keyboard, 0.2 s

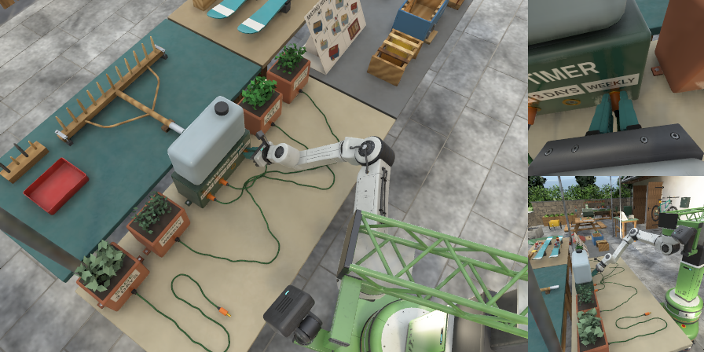R -61 1326 828, -64 64 44, 56 0 83, 16. Base. Camera 1386, 0 88 48, 100 0 0

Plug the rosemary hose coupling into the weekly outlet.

> z25
